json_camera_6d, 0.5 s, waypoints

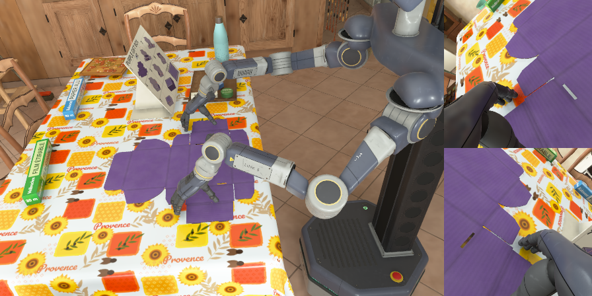R -88 -91 1424, 22 76 61, -98 19 11, 96, tips 15 -12 123, 21 106 124, 4 106 125, -13 107 122, -28 104 102. L -77 168 1097, 22 76 61, 97 -19 -12, 96, tips 15 12 123, 21 -106 124, 4 -106 125, -13 -107 122, -28 -104 102. Base. Camera 1593, -8 -78 -62
{"right": {"position": [-0.088, -0.091, 1.424], "rotation": [0.030, 0.622, -0.783, -0.975, 0.190, 0.113], "gripper": 0.096, "thumb": [0.015, -0.012, 0.123], "index": [0.021, 0.106, 0.124], "middle": [0.004, 0.106, 0.125], "ring": [-0.013, 0.107, 0.122], "little": [-0.028, 0.104, 0.102]}, "left": {"position": [-0.077, 0.168, 1.097], "rotation": [-0.024, -0.624, 0.781, 0.975, -0.188, -0.121], "gripper": 0.096, "thumb": [0.015, 0.012, 0.123], "index": [0.021, -0.106, 0.124], "middle": [0.004, -0.106, 0.125], "ring": [-0.013, -0.107, 0.122], "little": [-0.028, -0.104, 0.102]}, "base": [0.000, 0.000, 0.000]}

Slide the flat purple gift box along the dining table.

{"right": {"position": [-0.067, -0.084, 1.430], "rotation": [0.025, 0.625, -0.780, -0.973, 0.195, 0.124], "gripper": 0.096, "thumb": [0.015, -0.012, 0.123], "index": [0.021, 0.106, 0.124], "middle": [0.004, 0.106, 0.125], "ring": [-0.013, 0.107, 0.122], "little": [-0.028, 0.104, 0.102]}, "left": {"position": [-0.057, 0.175, 1.102], "rotation": [-0.024, -0.624, 0.781, 0.975, -0.187, -0.120], "gripper": 0.096, "thumb": [0.015, 0.012, 0.123], "index": [0.021, -0.106, 0.124], "middle": [0.004, -0.106, 0.125], "ring": [-0.013, -0.107, 0.122], "little": [-0.028, -0.104, 0.102]}, "base": [0.000, 0.000, -0.001]}
